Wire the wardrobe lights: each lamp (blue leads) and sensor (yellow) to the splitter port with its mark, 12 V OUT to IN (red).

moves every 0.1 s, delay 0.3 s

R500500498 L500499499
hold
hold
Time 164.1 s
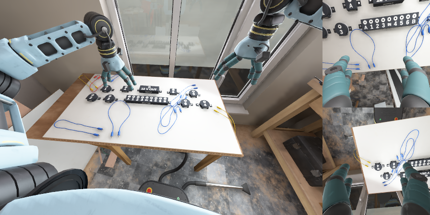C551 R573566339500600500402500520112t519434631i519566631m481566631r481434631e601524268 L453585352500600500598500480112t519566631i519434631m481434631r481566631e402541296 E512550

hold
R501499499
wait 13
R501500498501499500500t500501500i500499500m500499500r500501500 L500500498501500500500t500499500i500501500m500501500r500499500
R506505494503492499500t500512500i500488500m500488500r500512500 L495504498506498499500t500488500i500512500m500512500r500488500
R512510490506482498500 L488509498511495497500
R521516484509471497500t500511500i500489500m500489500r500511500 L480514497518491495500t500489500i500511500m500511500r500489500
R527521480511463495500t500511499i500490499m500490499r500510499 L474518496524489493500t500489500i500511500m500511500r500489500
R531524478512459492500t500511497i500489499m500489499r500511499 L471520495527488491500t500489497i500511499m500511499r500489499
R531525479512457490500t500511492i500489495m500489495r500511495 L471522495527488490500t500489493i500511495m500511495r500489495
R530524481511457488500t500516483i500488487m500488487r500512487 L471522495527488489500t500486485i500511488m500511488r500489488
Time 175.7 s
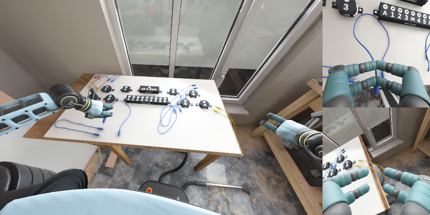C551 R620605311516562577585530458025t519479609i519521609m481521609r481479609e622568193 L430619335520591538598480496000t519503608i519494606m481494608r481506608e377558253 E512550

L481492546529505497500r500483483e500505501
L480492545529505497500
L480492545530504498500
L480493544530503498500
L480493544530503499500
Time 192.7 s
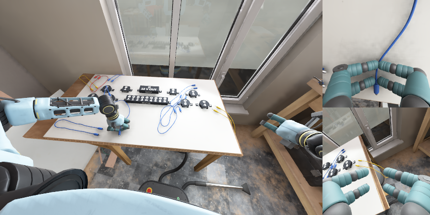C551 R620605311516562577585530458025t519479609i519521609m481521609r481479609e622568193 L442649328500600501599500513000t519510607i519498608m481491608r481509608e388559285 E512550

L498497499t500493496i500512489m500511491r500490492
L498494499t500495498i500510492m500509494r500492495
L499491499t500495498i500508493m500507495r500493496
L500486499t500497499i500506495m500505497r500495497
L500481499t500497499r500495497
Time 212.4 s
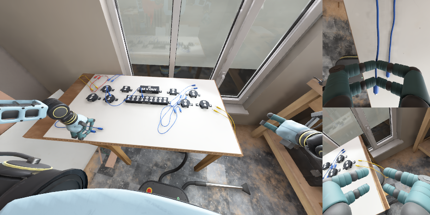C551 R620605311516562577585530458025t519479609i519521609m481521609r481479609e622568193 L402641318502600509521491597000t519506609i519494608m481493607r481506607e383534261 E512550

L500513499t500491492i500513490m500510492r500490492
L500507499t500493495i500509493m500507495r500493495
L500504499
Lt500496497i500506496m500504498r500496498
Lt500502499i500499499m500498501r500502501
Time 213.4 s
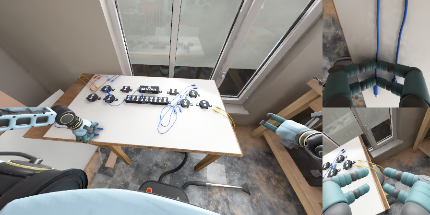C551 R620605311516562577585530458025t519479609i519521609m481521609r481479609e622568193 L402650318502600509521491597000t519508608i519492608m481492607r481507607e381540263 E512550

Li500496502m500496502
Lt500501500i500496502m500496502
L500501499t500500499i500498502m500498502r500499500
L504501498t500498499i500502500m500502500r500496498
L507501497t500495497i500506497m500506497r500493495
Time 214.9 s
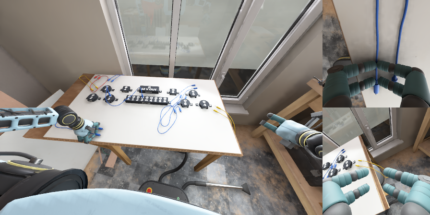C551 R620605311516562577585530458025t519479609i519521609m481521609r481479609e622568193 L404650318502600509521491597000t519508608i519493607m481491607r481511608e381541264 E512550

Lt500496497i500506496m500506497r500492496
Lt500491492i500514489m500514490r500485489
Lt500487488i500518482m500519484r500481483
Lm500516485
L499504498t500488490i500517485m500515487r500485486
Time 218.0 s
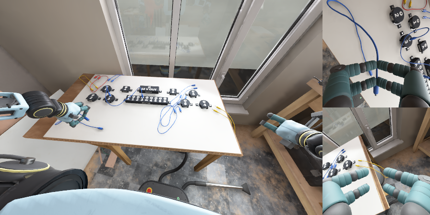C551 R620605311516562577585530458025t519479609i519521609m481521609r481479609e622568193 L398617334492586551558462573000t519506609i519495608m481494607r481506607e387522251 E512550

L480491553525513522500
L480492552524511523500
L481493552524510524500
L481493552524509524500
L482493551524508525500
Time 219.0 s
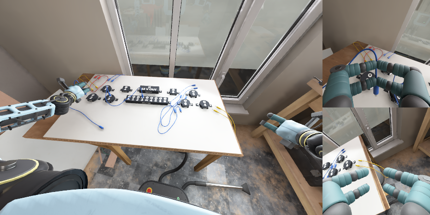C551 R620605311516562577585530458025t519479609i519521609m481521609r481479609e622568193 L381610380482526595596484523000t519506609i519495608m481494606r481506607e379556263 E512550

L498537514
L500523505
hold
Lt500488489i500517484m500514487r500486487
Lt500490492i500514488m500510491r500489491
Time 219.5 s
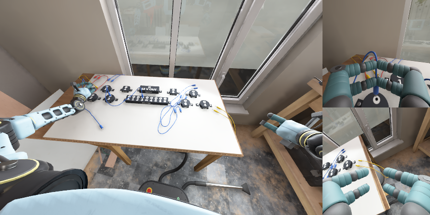C551 R620605310516562577585530458025t519479609i519521609m481521609r481479609e622568192 L376622395481506598598500519000t519506609i519495608m481494607r481506607e389577278 E512550

Lt500493495i500510493m500507495r500493495
Li500509493m500506496r500494496
L500499500
Li500510493
hold
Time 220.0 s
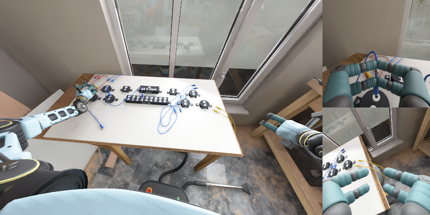C551 R620605310516562577585530458025t519479609i519521609m481521609r481479609e622568192 L376624396481506598598500519000t519506609i519494608m481494607r481506607e389577279 E512550

hold
L501503499
L501505500
L501507501
L500506502
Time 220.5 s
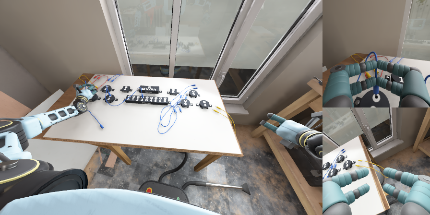C551 R620605310516562577585530458025t519479609i519521609m481521609r481479609e622568192 L376624396481506598598500520000t519506609i519494609m481494607r481506607e389578279 E512550

L499505502
L500504501
L500504501
L500504500
L500503498
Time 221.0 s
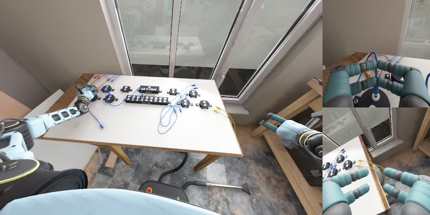C551 R620605310516562577585530458025t519479609i519521609m481521609r481479609e622568192 L376627397481506598598500519000t519506609i519494609m481494607r481506607e391580280 E512550

L500502496t500491493i500512491m500509493r500491493
L500501494t500490492i500514489m500511491r500490491
L500501494t500489491i500515487m500512489r500488490
L500501495t500488490i500517485m500514487r500486488
L500502496t500487488i500518482m500515485r500485485
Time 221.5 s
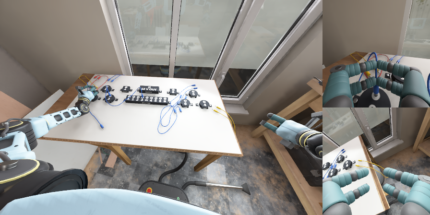C551 R620605310516562577585530458025t519479609i519521609m481521609r481479609e622568193 L376628397480505598598500520000t519506609i519494609m481494608r481507607e391581281 E512550

Lt500486487i500519481m500516484r500484484
hold
Li500519482
hold
hold
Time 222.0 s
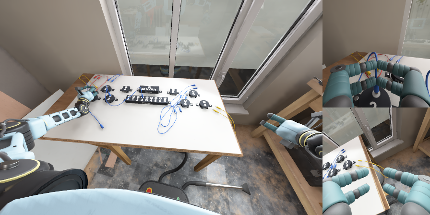C551 R620605310516562577585530458025t519479609i519521609m481521609r481479609e622568192 L376628396480505598598500520000t519506609i519495608m481494608r481506607e391580280 E512550

L500504498
L500506498
L500509498
L500512497
L500514497e504504505
L500515498
L500515498
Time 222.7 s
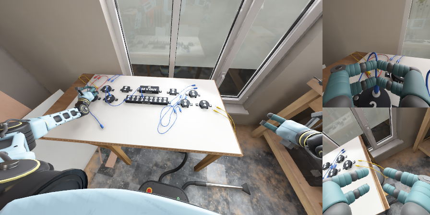C551 R620605311516562577585530458025t519479609i519521609m481521609r481479609e622568193 L376628396480505598598500520000t519506609i519495608m481494608r481506607e391581281 E512550

hold
hold
hold
L500505499
L500500499i500518482r500484484
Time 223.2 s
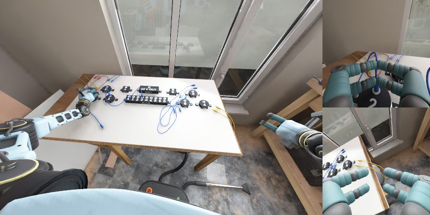C551 R620605311516562577585531458025t519479609i519521609m481521609r481479609e621568194 L375630396480504598598500520000t519506609i519495608m481494608r481507608e391581283 E512550

L500499499t500491491i500513488m500511489r500489489
L500499499t500501497i500501496m500501497r500499497
Lt500508500i500491500m500492501r500507501
Lt500509500i500490501m500491502r500509502
Lm500490503r500510503
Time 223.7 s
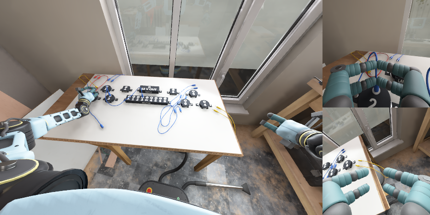C551 R620605310516562577585530458025t519479609i519521609m481521609r481479609e622568192 L376630395480506598598500520000t519507609i519495608m481494608r481507607e391580281 E512550

Lm500495501r500505501
Lt500501500m500499500r500501500
Lt500503500i500496500m500497500r500502500
L500498495i500497500m500498500
L501498491t500505500i500495500m500495500r500505500
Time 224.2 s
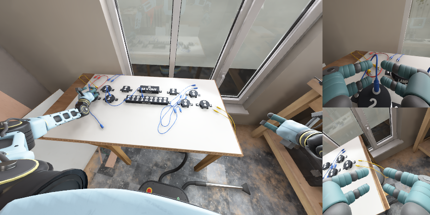C551 R620604310516562577585530458025t519479609i519521609m481521609r481479609e622568192 L376630395481506598598500520014t519516609i519485609m481484609r481516609e391580281 E512550

L503497483i500496500
L505495476
L505492473
L505491474
L503493482
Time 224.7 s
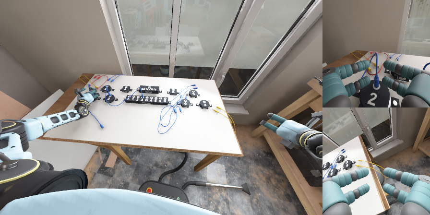C551 R620605310516562577585530458025t519479609i519521609m481521609r481479609e622568192 L377629390480506598598500520025t519521609i519480609m481480609r481520609e388577277 E512550

hold
hold
hold
hold
L501488499
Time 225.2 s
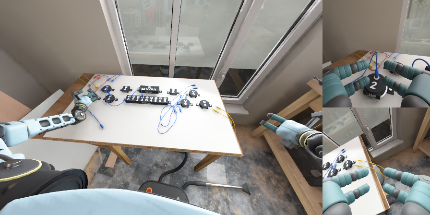C551 R620605310516562577585530458025t519479609i519521609m481521609r481479609e622568193 L378627384480506598598500520026t519521609i519479609m481479609r481521609e385572273 E512550

L501474499
L500458499
L500447499
L500441499
L501438499
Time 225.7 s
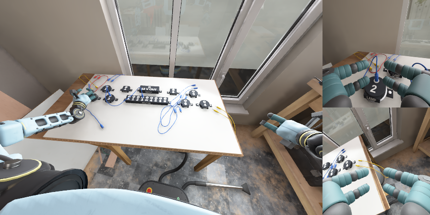C551 R620605310516562577585530458025t519479609i519521609m481521609r481479609e622568192 L379619383480506598598500520026t519521609i519479609m481479609r481521609e383568271 E512550

L500439499
L500440499
L500450499
L501462499
L501478500
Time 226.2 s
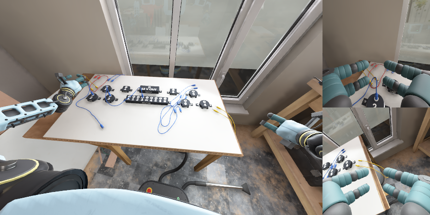C551 R620605310516562577585530458025t519479609i519521609m481521609r481479609e622568192 L378593383480506598598500520026t519521609i519479609m481479609r481521609e379554262 E512550

L500490500
hold
hold
hold
L500499498501500499500
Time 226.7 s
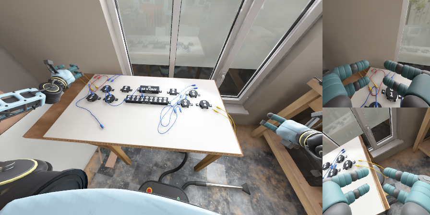C551 R620605311516562577585530458025t519479609i519521609m481521609r481479609e622568193 L379583384481506598598500520026t519521609i519479609m481479609r481521609e379551260 E512550

L500498499501499497500
L499496500503498493500
L499494501504497487500
L499492501506496480500
L498489502508494473500
L497487502511493467500
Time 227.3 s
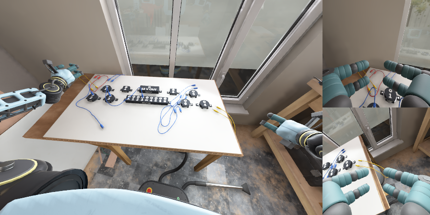C551 R620605311516562577585530458025t519479609i519521609m481521609r481479609e622568193 L378582384479504598597492521026t519521609i519479609m481479609r481521609e379551260 E512550

L496486502513492461500
L495486502515491456500
Re500501500 L495487501517489450500e502501507
L494487500519488445500e502500508
L494489499522487441500e503501508
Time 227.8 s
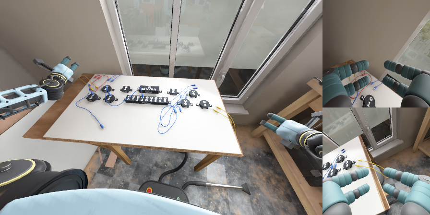C551 R620605310516562577585530458025t519479609i519521609m481521609r481479609e622568192 L376577385470502595576440525026t519521609i519479609m481479609r481521609e379552261 E512550

L493491498524485437500e503503507
L493495496527483433500e502505507
L494498494529482430500
L495501492531479429500
L497505490532477428500
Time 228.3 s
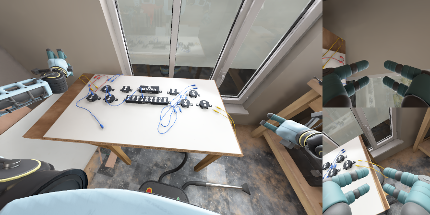C551 R620605310516562577585530458025t519479609i519521609m481521609r481479609e622568192 L373573385453506588492400502026t519521609i519479609m481479609r481521609e380553264 E512550

L500509487532474427500
L503513485533470426500
L506516483533467427500
L509518481532463429500
L513519479530460431500e502505505
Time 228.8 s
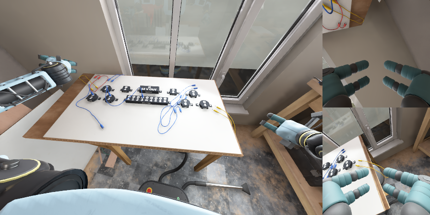C551 R620605310516562577585530458025t519479609i519521609m481521609r481479609e622568192 L372575381440524577422461451026t519521609i519479609m481479609r481521609e380555266 E512550

Re500497501 L517520477527456433500e502505505
L520519475524454436500
L523517473521451440500e501502503
L525515472517450444500e501501501
L527513471513449448500e501500501
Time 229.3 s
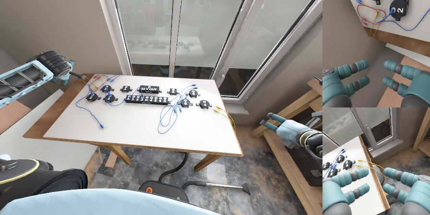C551 R620604310516562577586530458025t519479609i519521609m481521609r481479609e622568192 L378586371445561557492565424026t519521609i519479609m481479609r481521609e381557268 E512550

L527510470509449453500e499496498
L527507470505450458500e499492496
L526504470502451462500
Re499497500 L525501470499454466500e503535505
L523499471497456470500e504542506
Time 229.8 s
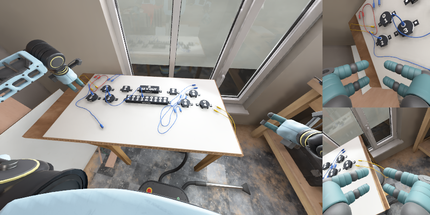C551 R620604310516562577585530458025t519479609i519521609m481521609r481479609e622568192 L389592359464585539580549465026t519521609i519479609m481479609r481521609e381556268 E512550

L518500468494456472500e503541503
L511499465492455474500e501528496
L511496470492463480500e500510496
L512495477492471485500e499500497
L511495481492476489500e499499498
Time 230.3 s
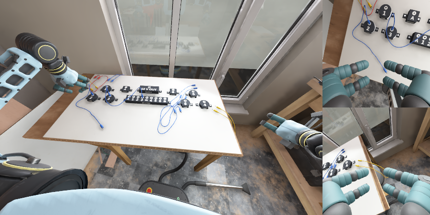C551 R620605310516562577585530458025t519479609i519521609m481521609r481479609e622567192 L401592347489597521596505528026t519521609i519479609m481479609r481521609e381563268 E512550

L509495485493481491500e499499498
L507496488495485493500e500499500
L504497490496489495500
L502498493497493497500
hold
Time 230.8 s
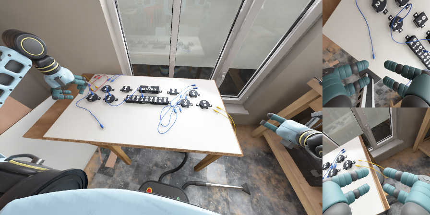C551 R620605311516562577585530458025t519479609i519521609m481521609r481479609e622568193 L407590338504600508575491566026t519521609i519479609m481479609r481521609e381567267 E512550

hold
hold
L500523499t500495500i500505500m500505500r500495500e500510494
L500547499e502524490
L500564499i500505500e504534486
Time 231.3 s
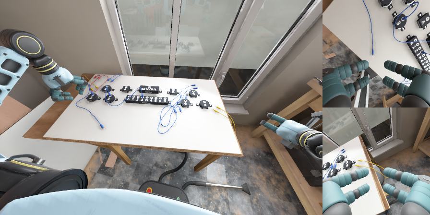C551 R620605310516562577585530458025t519479609i519521609m481521609r481479609e622568193 L408590336506600506570491570026t519521609i519479609m481479609r481521609e381567267 E512550

L500567499t500497498i500505497m500506497r500495497e505533485
L500567499t500499500i500501500m500501500r500499500
L500567498
L500567498
L500564499e509525491
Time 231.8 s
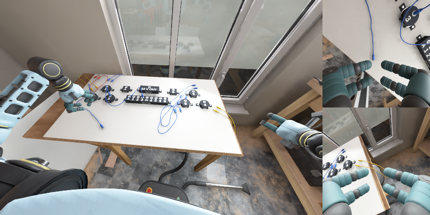C551 R620605310516562577585530458025t519479609i519521609m481521609r481479609e622568192 L408612336507600505571491570014t519516608i519485608m481485608r481515608e382576263 E512550

L500544499
L501522499
L501505499
hold
hold
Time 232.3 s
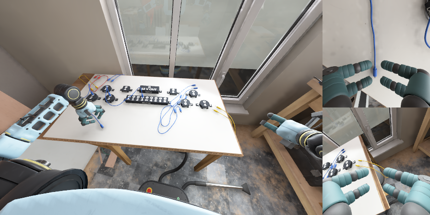C551 R620604310516562577585530458025t519479609i519521609m481521609r481479609e622567193 L408638336507600505571492570015t519516609i519485609m481485609r481516609e386587259 E512550

hold
L501505498t500496500i500504500m500504500r500496500
L501511497t500497498i500505497m500505497r500495497
L501516497t500496500i500504500m500504500r500496500
L501517498t500496498i500506496m500507496r500494496
L501517499t500499501i500500501m500500501r500500501
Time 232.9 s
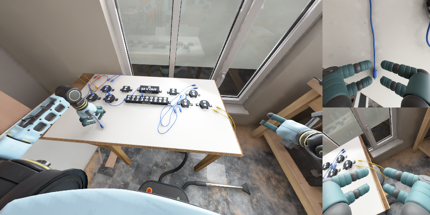C551 R620605311516562577585530458025t519479609i519521609m481521609r481479609e622568193 L408639336506600506571491570014t519515609i519485609m481485609r481515609e386587259 E512550

L500516499t500497498i500505497m500505497r500495497
L500513499t500501501i500498502m500498502r500502502
L500510499t500501501i500498502m500498502r500502502
L500508499
L500507499t500501501
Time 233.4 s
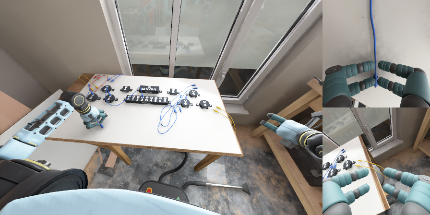C551 R620605311516562577585530458025t519479609i519521609m481521609r481479609e622567193 L408646336506600506571491570003t519510608i519491607m481491607r481510607e387590258 E512550

L500505499
L500505499i500499502
Lt500496501i500503502m500503502
hold
Lt500496501i500503502m500503502
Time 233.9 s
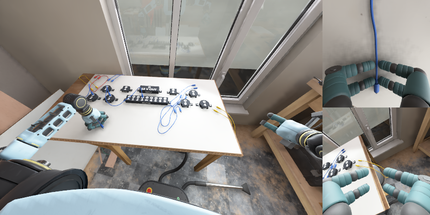C551 R620605311516562577585530458025t519479609i519521609m481521609r481479609e622568193 L408649336506600506571491570005t519511609i519490607m481490607r481511609e388591258 E512550

Lt500495500i500504501m500497501
Li500504501m500497501
Lt500498498i500503498m500503498r500496497
Lt500493494i500511492m500512492r500488492
Lt500488489i500517485m500518485r500482485
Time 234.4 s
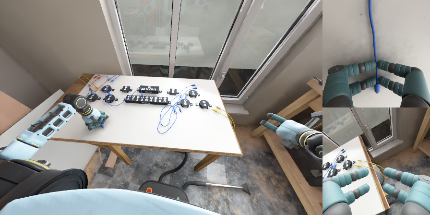C551 R620605311516562577585530458025t519479609i519521609m481521609r481479609e622568193 L408649336506600507571491570000t519508609i519492608m481492608r481512609e387591258 E512550

L499503499t500487489i500518484m500518484r500482484
L499500499
L499498498t500490492i500514487m500514488r500485488
L500497499t500491493i500513489m500512490r500488491
L500495499m500513490
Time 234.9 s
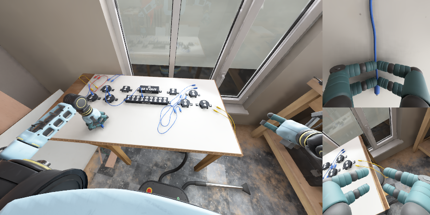C551 R620605311516562577585530458025t519479609i519521609m481521609r481479609e622568193 L408650336506600506571491570000t519506607i519495607m481496605r481508606e388591258 E512550

L500492499t500493495i500510492m500510492r500490493
L500488499t500495497i500507495m500507495r500494496
L500483499m500507495
L500479499
L500476499
